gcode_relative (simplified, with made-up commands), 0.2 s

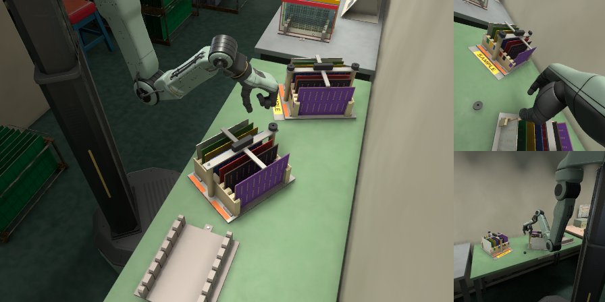R 450 -237 187, 0 -1 -100, 100 -4 0, 25, tips 19 26 149, 20 87 150, 8 52 90, -13 49 80. Base. Camera 91 -1026 901, 20 65 -73, 95 -31 -1

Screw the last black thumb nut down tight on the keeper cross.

G91 G1 X-4.6 Y26.6 Z-16.9 A-0.2 B-0.1 C8.1 S24.8
